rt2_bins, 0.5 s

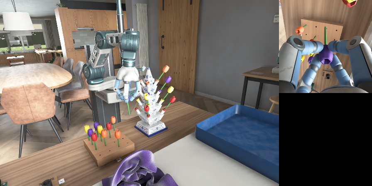R 518 -161 1017, -13 -7 -99, 79 -61 -6, 21, tips 0 -19 156, 20 0 157, 0 20 157, -19 0 157. Base. Camera 1204 -551 1306, -78 53 -32, 57 82 -5

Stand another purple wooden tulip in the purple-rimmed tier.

0 145 189 188 171 155 152 246 128 128 128 128 128 128 128 128 128 128 128 128 128 128 128
